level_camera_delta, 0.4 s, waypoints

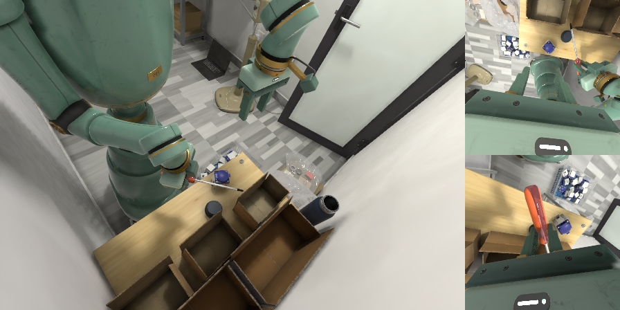R -24 550 275, 19 97 16, 18 -20 96, 20. L 119 347 369, 0 100 0, -77 0 -63, 50. Base. Camera 1461, 16 82 55, 98 -20 0

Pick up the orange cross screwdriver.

R550474569563553495480 L500500500500500500500
